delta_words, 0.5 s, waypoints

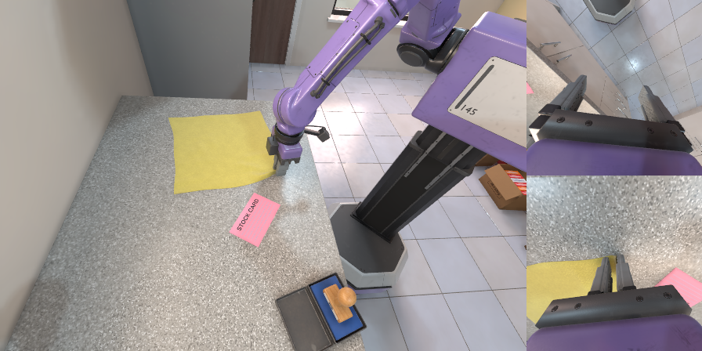R 99 523 439, 0 100 0, 25 0 -97, 14. L 498 274 163, 0 100 0, 76 0 -65, 94. Camera 537, 8 78 62, 99 -10 0

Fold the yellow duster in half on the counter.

R left 2 down 1 away 6 tipaway 0 close 5 L right 0
